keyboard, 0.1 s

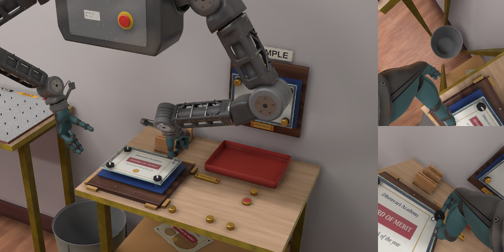R -33 941 1533, -2 100 -3, 42 3 91, 11, tips 17 28 107, 18 64 108, 6 45 63, -10 43 56. L -361 931 1619, 78 50 -37, 45 -87 -21, 96, tips 15 12 123, 24 -106 124, 6 -106 125, -10 -41 66. Base. Camera 1025, 1 47 88, 100 -1 0

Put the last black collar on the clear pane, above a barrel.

R> a1 f4 w1 k1 j1 x11
